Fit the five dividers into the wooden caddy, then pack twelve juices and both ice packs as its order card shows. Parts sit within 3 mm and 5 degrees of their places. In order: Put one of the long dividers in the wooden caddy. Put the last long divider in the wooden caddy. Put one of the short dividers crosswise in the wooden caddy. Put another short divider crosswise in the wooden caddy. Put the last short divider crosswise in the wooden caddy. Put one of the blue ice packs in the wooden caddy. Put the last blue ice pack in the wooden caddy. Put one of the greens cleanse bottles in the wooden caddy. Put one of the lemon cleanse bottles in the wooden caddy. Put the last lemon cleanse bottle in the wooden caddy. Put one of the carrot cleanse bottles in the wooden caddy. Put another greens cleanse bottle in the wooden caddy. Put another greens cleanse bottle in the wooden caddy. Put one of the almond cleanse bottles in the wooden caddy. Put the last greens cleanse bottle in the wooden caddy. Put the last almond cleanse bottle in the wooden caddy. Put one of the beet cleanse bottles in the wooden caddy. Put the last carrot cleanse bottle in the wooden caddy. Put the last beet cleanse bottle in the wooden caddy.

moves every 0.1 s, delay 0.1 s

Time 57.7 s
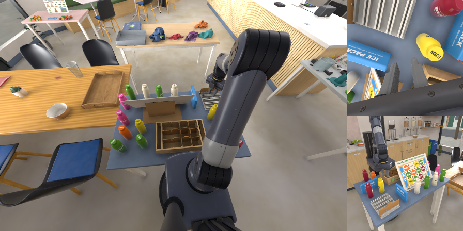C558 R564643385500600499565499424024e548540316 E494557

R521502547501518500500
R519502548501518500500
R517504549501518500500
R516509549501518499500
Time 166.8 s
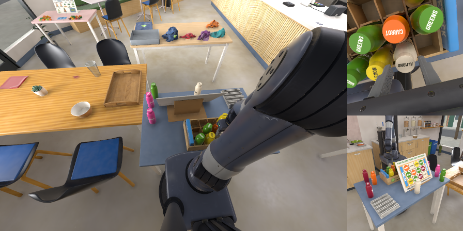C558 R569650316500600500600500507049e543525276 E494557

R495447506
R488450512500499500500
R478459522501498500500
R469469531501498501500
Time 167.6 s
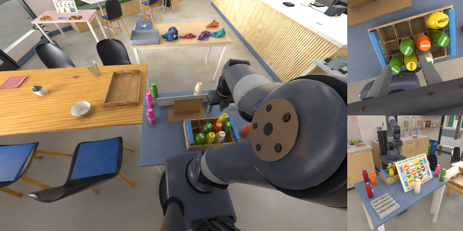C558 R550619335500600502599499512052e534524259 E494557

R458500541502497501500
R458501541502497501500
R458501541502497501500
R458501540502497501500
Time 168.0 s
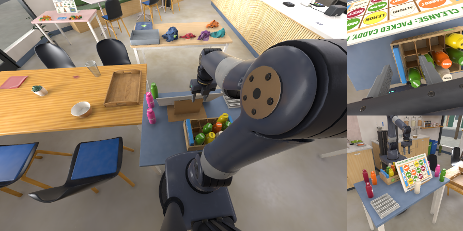C558 R530619354500600504599499517052e536525276 E494557

R458501540502497501500
R458501540502497501500
R460500540502497501500
R459500540502497501500
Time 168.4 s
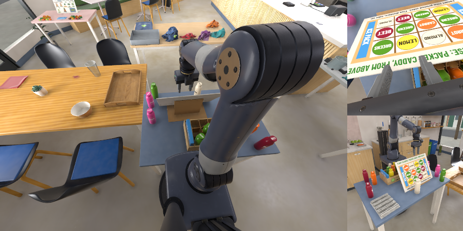C558 R514619369500600506598499521052e532527288 E494557

R459501540502497501500
R459501540502497501500
R459501540502497501500
R459501540502497501500
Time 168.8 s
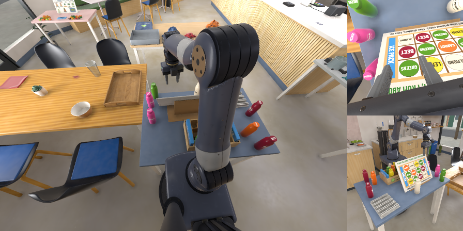C558 R494618389498600509597499526052e522535308 E494557

R459502539502497501500
R459503539502497501500
R461507538502497501500
R462512537502497501500
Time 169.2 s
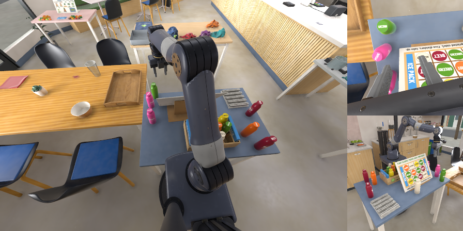C558 R479619403497599510596499529052e515544319 E494557

R465522534502497501500
R470532529
R480542519501499501500
R490547510501499501500
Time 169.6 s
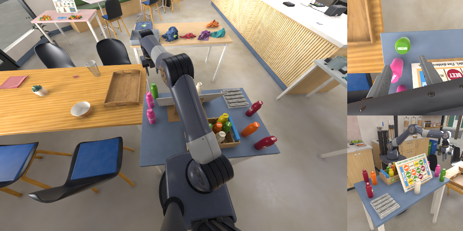C558 R464633418496599512595500533052e503567336 E494557

R497539503
R500527500
R501512499
hold
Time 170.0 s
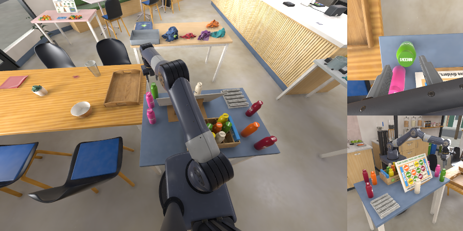C558 R462646419496599512594500533052e502571338 E494557

hold
R501499499
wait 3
R502498498
hold
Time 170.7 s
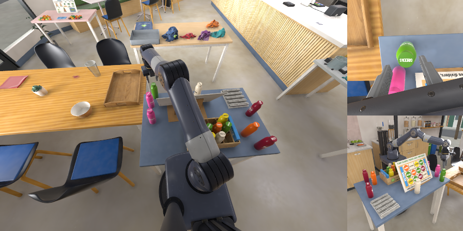C558 R462646419496599512594500533052e502570338 E494557

hold
hold
R501509499
R501520498
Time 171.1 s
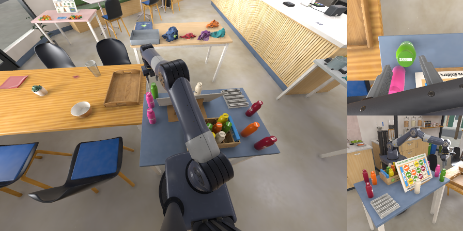C558 R462646419496599513594500533052e502570338 E494557

R501525499
R501523501
R501516502
R501510501
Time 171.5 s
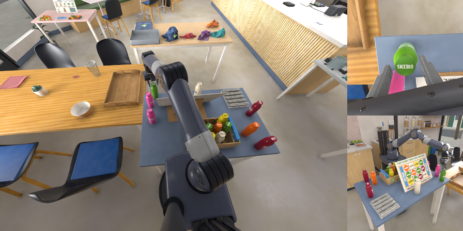C558 R462657419496599512594500533052e501575340 E494557

R500504500
hold
hold
hold
R502499499500500500460
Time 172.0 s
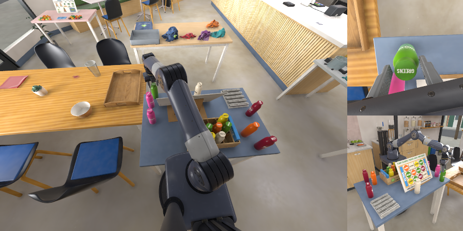C558 R462658420496599512594500533052e501575340 E494557

R502499499500500500460
R501498499500500500460
R501498499500500500460
R501499499
